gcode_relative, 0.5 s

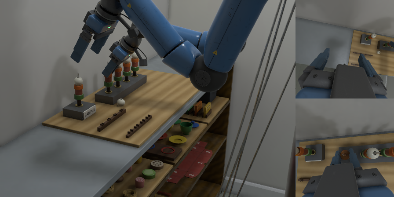R 604 -260 129, 58 -7 -81, -12 -99 0, 30. L 547 118 309, 49 -10 -86, -21 -98 0, 94. Base. Camera 108 1289 651, 20 -91 -36, -97 -22 2

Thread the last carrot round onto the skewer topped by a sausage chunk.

T1 G91 G1 X0.5 Y0.0 Z6.2 A0.0 B0.0 C0.0 S42.7
